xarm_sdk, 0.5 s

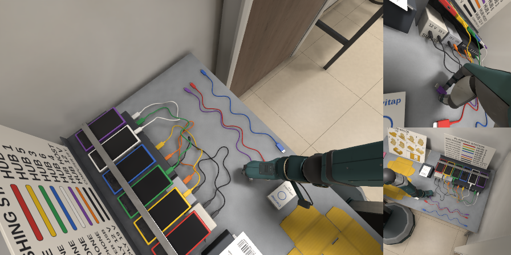R 480 331 14, 4 -5 -100, 75 67 0, 5, tips 15 33 123, 16 60 124, 7 45 66. Base. Camera 538 502 719, 27 -16 -95, -64 -77 -5
arm.set_servo_cartesian([479.5, 331.3, 14.3, -179.9, 3.6, 131.8])
arm.set_gripper_position(40)
arm.move_thumb(14.9, 32.7, 123.5)
arm.move_index(15.7, 59.9, 124.4)
arm.move_middle(6.9, 44.5, 65.6)
base.move(0.0, 0.0, 0.0)

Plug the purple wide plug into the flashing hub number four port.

arm.set_servo_cartesian([489.8, 334.4, 12.2, -180.0, -14.7, 106.3])
arm.set_gripper_position(0)
arm.move_thumb(17.1, 37.6, 122.1)
arm.move_index(15.2, 58.7, 124.1)
arm.move_middle(6.8, 44.6, 65.6)
